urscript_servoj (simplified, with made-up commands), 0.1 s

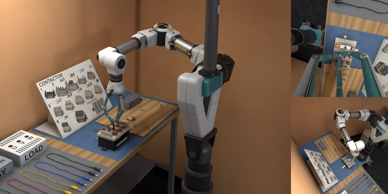R joints 103 18 -99 102 -82 81 -83, 418 66 954, 0 1 -100, 97 -24 0, 5, tips 0 -4 198, 11 5 199, -8 5 199. Torso joints 337. Base. Camera -694 1411 1886, 52 -74 -42, -81 -58 2
servoj([1.8045, 0.3151, -1.7322, 1.7866, -1.4226, 1.4212, -1.4537])
rq_move(248)
set_thumb([0.000, -0.004, 0.198])
set_index([0.011, 0.005, 0.199])
set_middle([-0.008, 0.005, 0.199])
set_torso([0.337])
set_base([0.000, 0.000, 0.0000])

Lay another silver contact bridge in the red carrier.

servoj([1.7909, 0.4284, -1.7365, 1.8465, -1.4449, 1.4401, -1.7305])
rq_move(250)
set_thumb([0.000, 0.007, 0.193])
set_index([-0.006, -0.004, 0.191])
set_middle([0.009, -0.005, 0.191])
set_base([0.000, 0.000, -0.0003])
